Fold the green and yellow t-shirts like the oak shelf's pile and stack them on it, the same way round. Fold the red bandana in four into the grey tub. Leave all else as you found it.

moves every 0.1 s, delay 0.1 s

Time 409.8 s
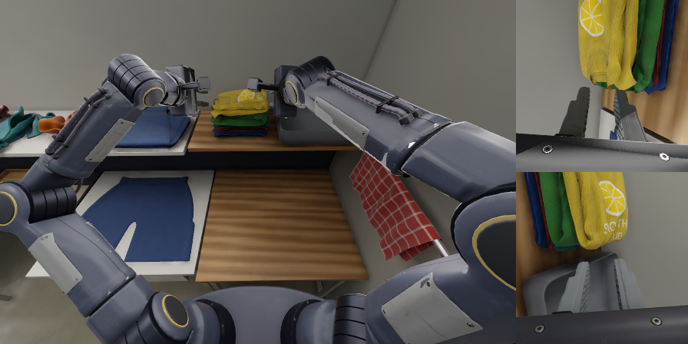C547 R512561384480552583500415553024e555529263 L461561385525551582500585447025e392573300 E500547

R499500500 L503499502501503506500
R498500501500500500497 L506498505502507512497
R497500502 L508498507502509515500
R497500502 L507498507502509515500
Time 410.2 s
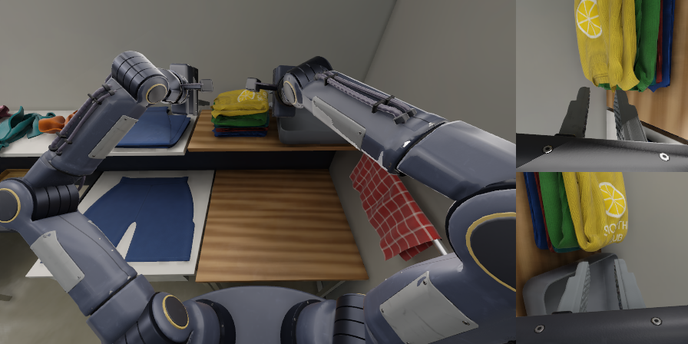C547 R511561385480552583500415553024e554529264 L462561386525552582491585448025e394572301 E500547

R497500501 L507497506502509515500
R497500501500500501496 L507497506503509515497e510498509
R497500501 L507497506503509515500e510499509
R497500502 L507499507502509515500e511498509
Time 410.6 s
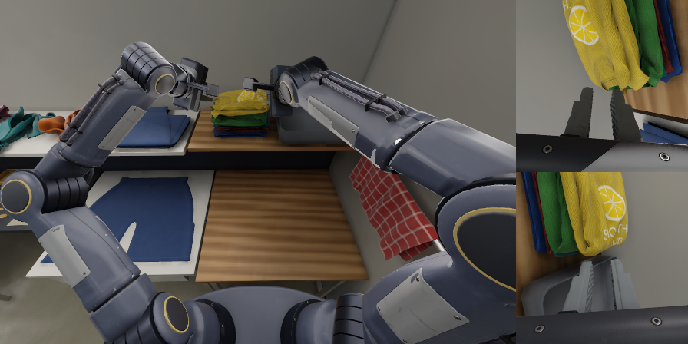C547 R509562386480552583501415553017e553529265 L465560390524555580463581455019e398570304 E500547

R497500501 L506498507502509515500e511497507
R497500501500500500496 L507498506502509515496e511497507
R497501501 L507497506503509515500
R497500502 L507497506503509514500
